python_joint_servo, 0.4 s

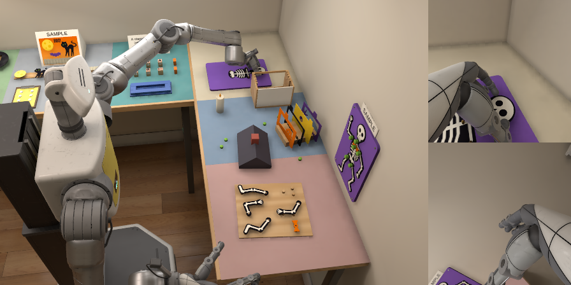R joints -9 26 54 144 -121 60 -93, 434 -403 295, 84 54 3, 54 -84 0, 104, tips 9 -10 133, 25 112 135, 7 113 135, -11 113 131. L joints 72 68 -98 49 -112 32 -62, 785 647 24, 60 -12 -79, -14 -99 4, 31, tips 14 -17 125, 17 -81 124, 7 -48 70, -11 -46 61. Torso joints 633. Base. Camera 303 -826 1233, 12 65 -75, 98 -18 0
right.servo_j([-0.156, 0.457, 0.945, 2.514, -2.119, 1.045, -1.617])
right.gripper.move(0.104)
right.move_thumb(0.009, -0.010, 0.133)
right.move_index(0.025, 0.112, 0.135)
right.move_middle(0.007, 0.113, 0.135)
right.move_ring(-0.011, 0.113, 0.131)
left.servo_j([1.260, 1.195, -1.715, 0.849, -1.954, 0.565, -1.084])
left.gripper.move(0.031)
left.move_thumb(0.014, -0.017, 0.125)
left.move_index(0.017, -0.081, 0.124)
left.move_middle(0.007, -0.048, 0.070)
left.move_ring(-0.011, -0.046, 0.061)
torso.move(0.633)
base.move(0.000, 0.000, 0.000)

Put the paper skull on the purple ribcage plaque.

left.servo_j([1.252, 1.189, -1.714, 0.840, -1.957, 0.558, -1.081])
left.gripper.move(0.016)
left.move_thumb(0.014, -0.022, 0.124)
left.move_index(0.017, -0.077, 0.123)
